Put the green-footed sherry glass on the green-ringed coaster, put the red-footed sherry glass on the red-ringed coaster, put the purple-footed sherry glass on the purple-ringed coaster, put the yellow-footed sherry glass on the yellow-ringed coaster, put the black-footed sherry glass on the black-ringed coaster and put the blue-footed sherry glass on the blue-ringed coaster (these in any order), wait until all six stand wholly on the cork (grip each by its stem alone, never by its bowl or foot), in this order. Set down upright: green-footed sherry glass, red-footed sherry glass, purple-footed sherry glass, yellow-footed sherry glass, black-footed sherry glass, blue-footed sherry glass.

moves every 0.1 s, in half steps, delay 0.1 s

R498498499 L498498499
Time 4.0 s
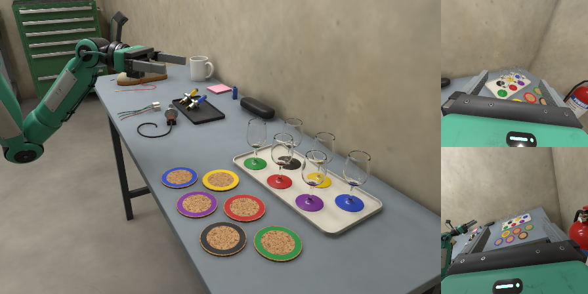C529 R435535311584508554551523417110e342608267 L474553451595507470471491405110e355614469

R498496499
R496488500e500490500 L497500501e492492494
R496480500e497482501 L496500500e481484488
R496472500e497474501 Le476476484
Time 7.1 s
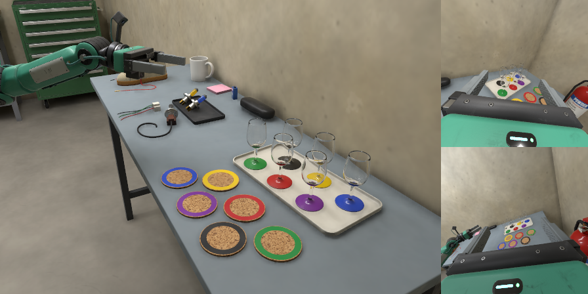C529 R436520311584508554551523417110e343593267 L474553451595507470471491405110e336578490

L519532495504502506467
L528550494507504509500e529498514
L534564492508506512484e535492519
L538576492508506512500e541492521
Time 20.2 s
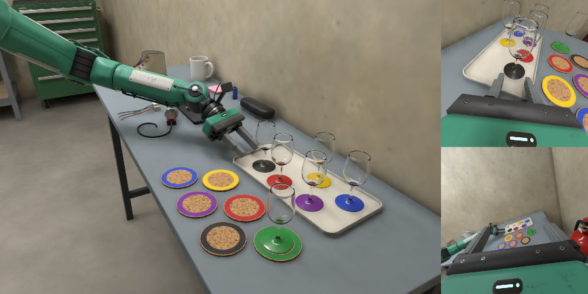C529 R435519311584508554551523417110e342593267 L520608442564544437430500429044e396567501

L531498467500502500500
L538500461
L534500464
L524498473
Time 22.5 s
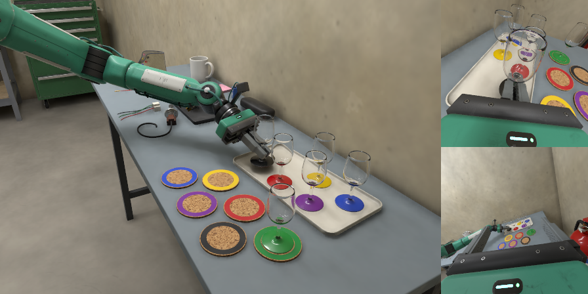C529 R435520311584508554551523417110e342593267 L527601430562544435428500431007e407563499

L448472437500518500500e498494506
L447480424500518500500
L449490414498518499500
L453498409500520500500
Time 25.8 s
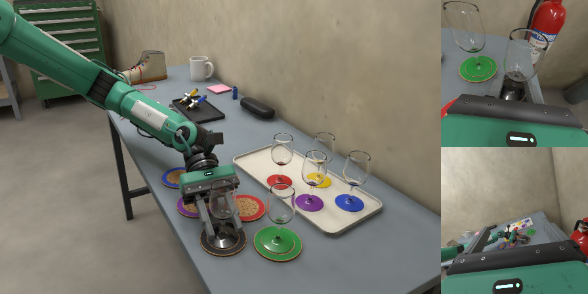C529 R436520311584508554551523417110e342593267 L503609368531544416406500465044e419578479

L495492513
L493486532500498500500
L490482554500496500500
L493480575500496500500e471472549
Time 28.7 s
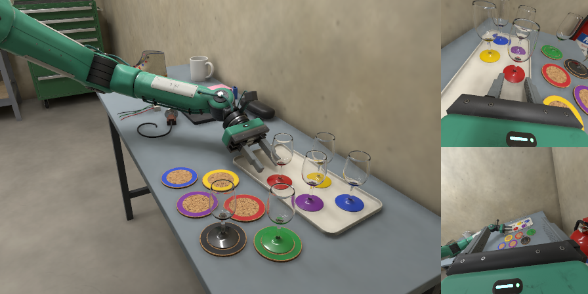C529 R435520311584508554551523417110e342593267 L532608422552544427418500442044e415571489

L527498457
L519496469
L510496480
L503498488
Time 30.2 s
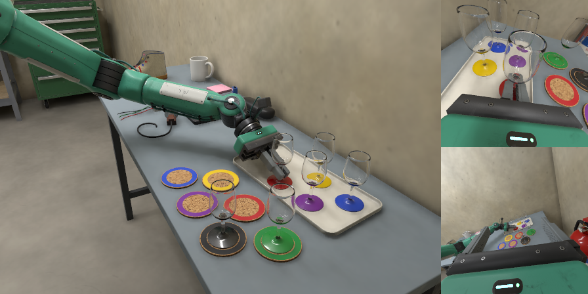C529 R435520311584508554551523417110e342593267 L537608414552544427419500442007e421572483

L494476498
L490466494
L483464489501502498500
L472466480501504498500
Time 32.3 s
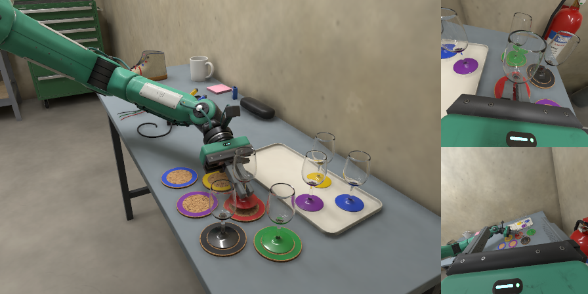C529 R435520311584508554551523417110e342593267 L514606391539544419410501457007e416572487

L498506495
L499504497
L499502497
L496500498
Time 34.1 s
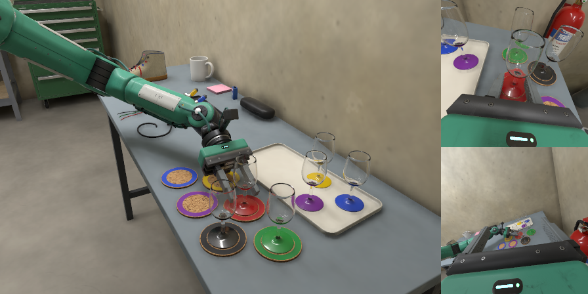C529 R435520311584508554551523417110e342593267 L513607397542544420411500454044e413570491

L508484555500484500500
L524486547500484500500
L539490538500482500500
L552494526500480500500
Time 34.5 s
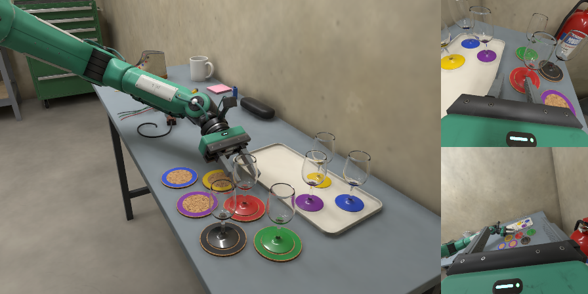C529 R435519311584508554551523417110e342593267 L517604406549544425417500445044e411566495

L565498516501478498500e530500480
L569502505503478499500e537508468
L566508493502482501500e540514460
L556510486500486500500
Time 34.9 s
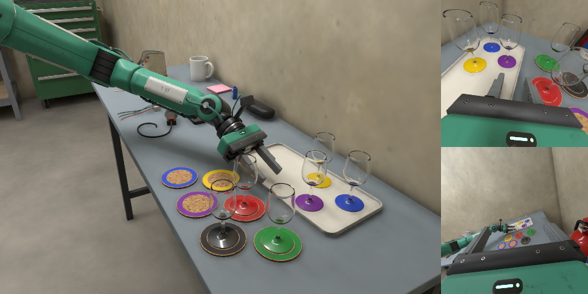C529 R435520311584508554551523417110e342593267 L533605408561545435427500432044e419567489

L542510483500490500500
L526506485
L514502488
L505500493
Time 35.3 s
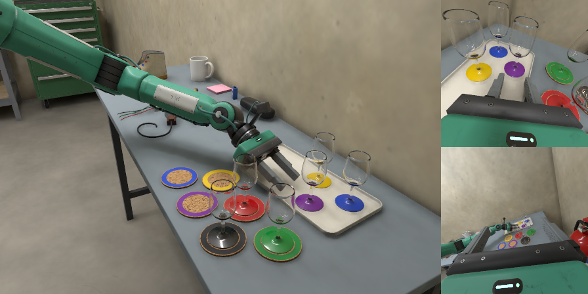C529 R436520311584508554551523417110e342593267 L539607406564545437430500429044e423569484

hold
hold
hold
L507498488
L519498475501500498500
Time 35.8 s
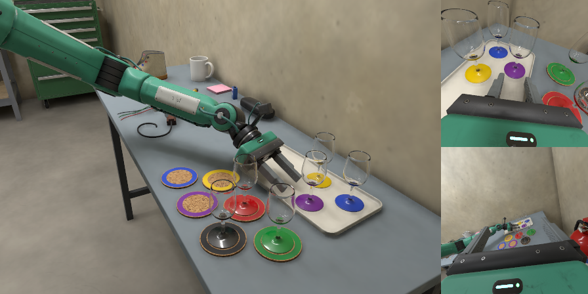C529 R435520311584508554551523417110e342593267 L540608405564545437430500429044e423570483

L531498463
L537500459
L533500462
L524498473
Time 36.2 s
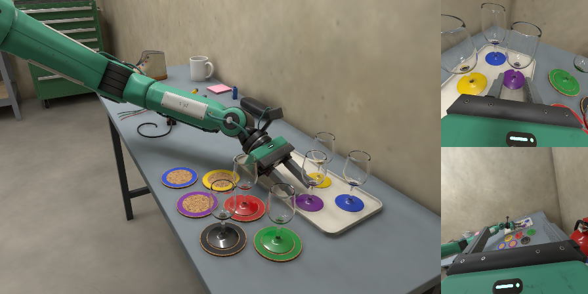C529 R436520311584508554551523417110e342593267 L547609397564544437430500429044e430573472

L513496484
L506496492
hold
L499498497
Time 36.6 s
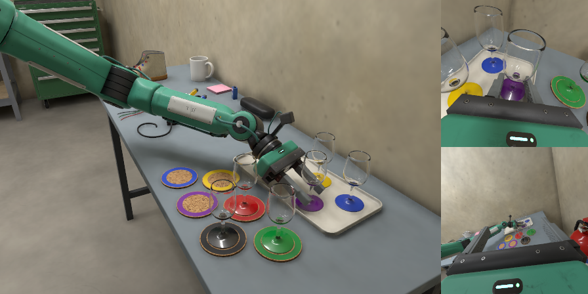C529 R435519311584508554551523417110e342593267 L551609394564544437430500429044e432573469

L498498499500500500460
L498496499500500500460
L498496499500500500462
hold
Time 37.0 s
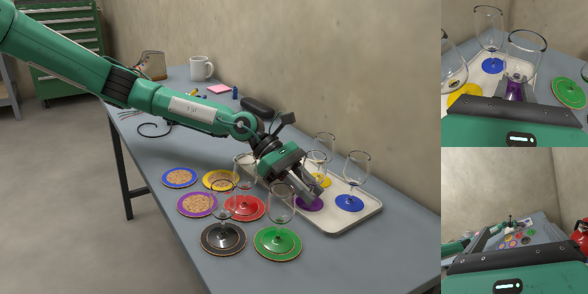C529 R435520311584508554551523417110e342593267 L551609394564545437430500429008e432573469

hold
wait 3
L496488500
L493478501
L486468507501502498500
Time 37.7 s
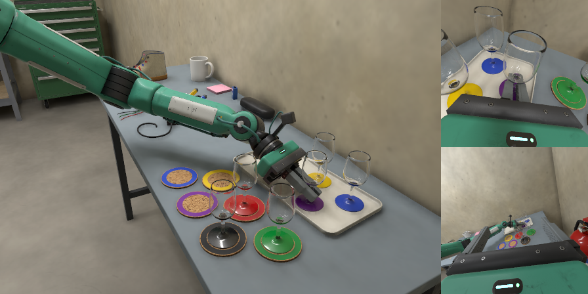C529 R435520311584508554551523417110e342593267 L551608394564545437430500429007e432573469

L476462516500506500500
L457458525498510499500
L439460538498514499500
L422470541500518500500
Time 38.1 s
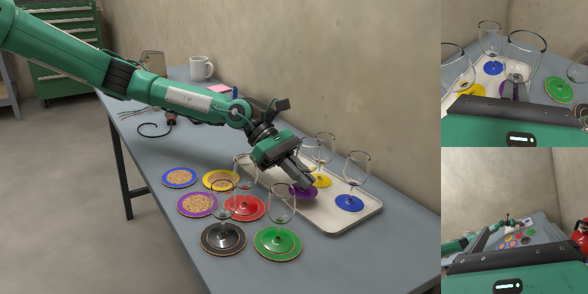C529 R436520311584508554551523417110e342593267 L544600398561544434426500432007e427568481

L411480541500522500500
L405490536500524500500e443490554
L403496529498524499500
L402504518498524499500
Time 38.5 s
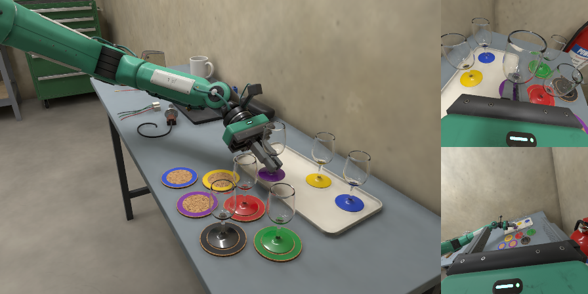C529 R435519311584508554551523417110e342593267 L526597407550544426417501444007e415564494

L403508505500524500500
L406510487500522500500
L407514473500522500500
L414516462500522500500
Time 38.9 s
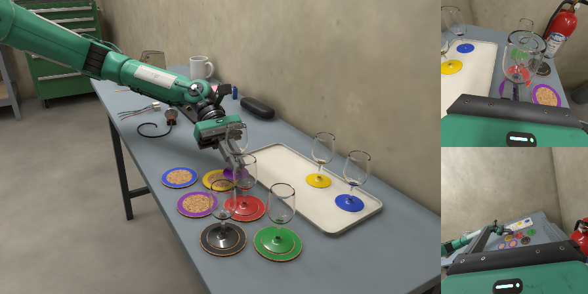C529 R435520311584508554551523417110e342593267 L506599406537544419409501459007e406563500

L420514458500520500500
L437510465498516499500
L454508475498512499500
L472504484
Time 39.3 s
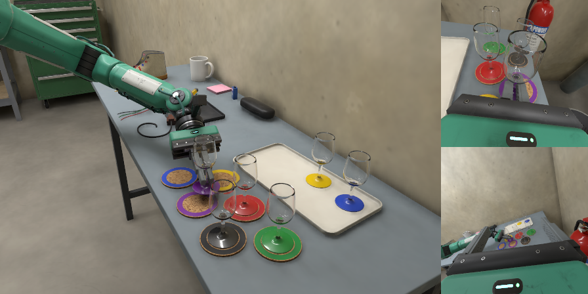C529 R435520311584508554551523417110e342593267 L492602399527544415405501470007e402565500

L484502491502504501500
hold
L497496501500500500500
L497496501
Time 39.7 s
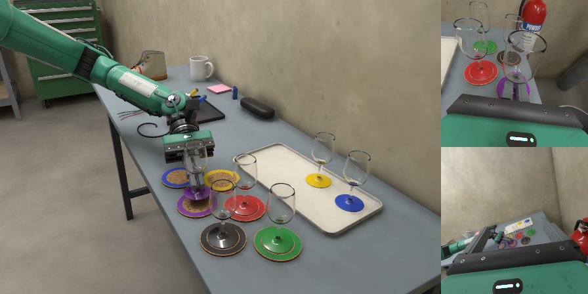C529 R435520311584508554551523417110e342593267 L489603397524545414404501474007e402565500

hold
L496500498
L497504492
L497510486
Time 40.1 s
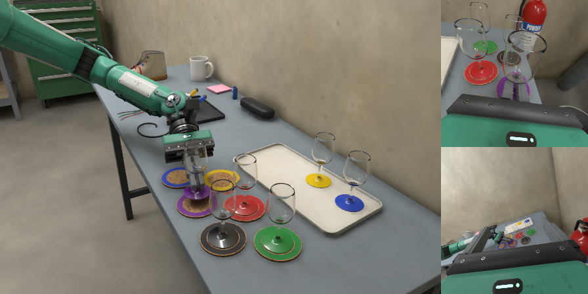C529 R435520311584508554551523417110e342593267 L488604397525544414404501473007e402566500

L497512486
L496512488
L496512490
L497510492
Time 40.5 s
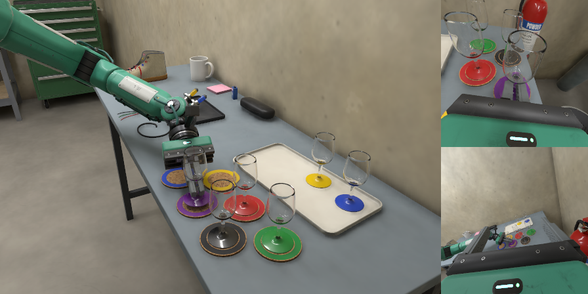C529 R435520311584508554551523417110e342593267 L488607394525544414404501473007e402568498

L497506497
L498502499
hold
hold
hold
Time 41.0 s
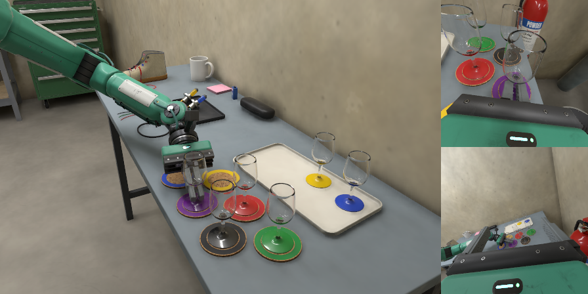C529 R435520311584508554551523417110e342593267 L488608393525544414404501473007e402569497

L498500499500500500537
hold
hold
hold
hold
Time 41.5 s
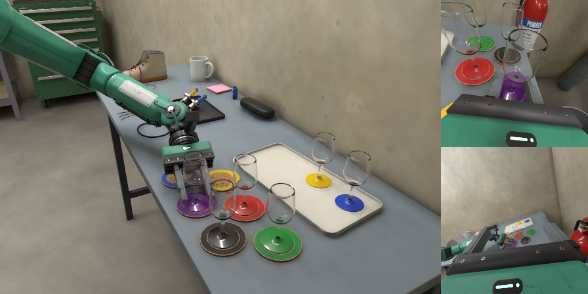C529 R435520311584508554551523417110e342593267 L488609393524544414404501473044e402569497

hold
L498494506
L496490516
L499486530
L504486547500498500500
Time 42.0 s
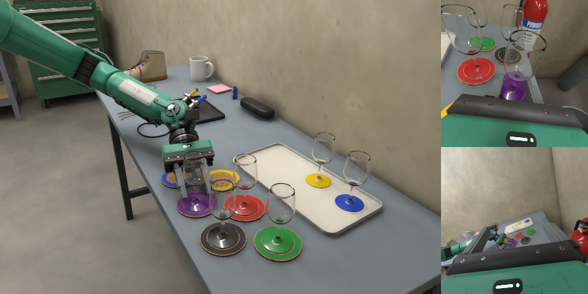C529 R435520311584508554551523417110e342593267 L488608396524544414404501473044e401568499

L517484563500496500500
L533486572500494500500
L550486573500494500500
L565490568500492500500
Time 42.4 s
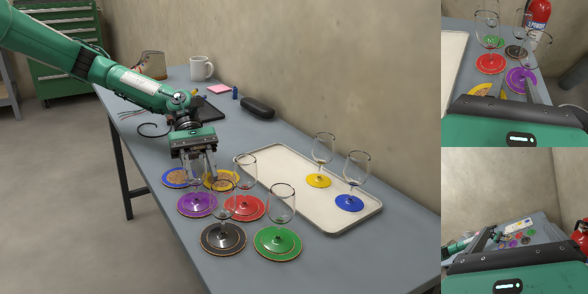C529 R435519311584508554551523417110e342593267 L494605410527544415405501470044e399565501

L576492562500490500500
L584492554501488498500
L589494546501488498500
L594496539500488500500
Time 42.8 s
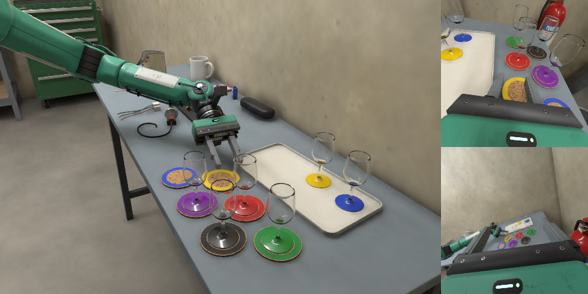C529 R436520311584508554551523417110e342593267 L508603421533544416407501464044e403566499

L597496533500488500500
L600498531501486498500
L599502523501488498500
L597506516500488500500
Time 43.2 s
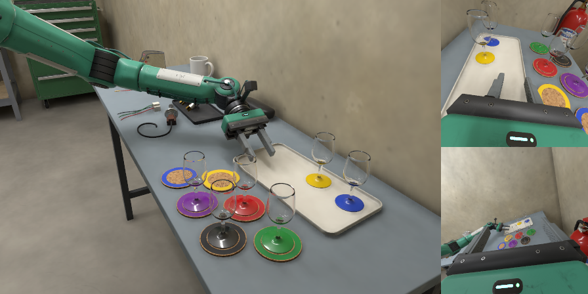C529 R435520311584508554551523417110e342593267 L532604430541543419411501455044e420568488

L584510507500490500500
L565510494503492499500
L547510485503494499500
L530508480
